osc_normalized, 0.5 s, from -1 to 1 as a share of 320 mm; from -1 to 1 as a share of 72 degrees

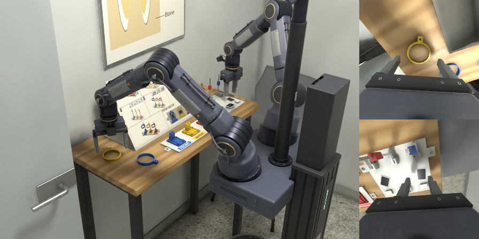R 431 -360 910, 1 1 -100, -15 -99 -1, 46. L 521 338 911, 0 0 -100, -55 -83 0, 100. Base. Camera -602 1306 1868, 55 -68 -50, -78 -63 0

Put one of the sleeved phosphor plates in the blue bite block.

[0.003, -0.032, -0.004, -0.002, 0.005, -0.005, 0.16, 0.000, 0.000, 0.000, 0.000, 0.000, 0.000, -0.82, 0.000, 0.000, 0.000]
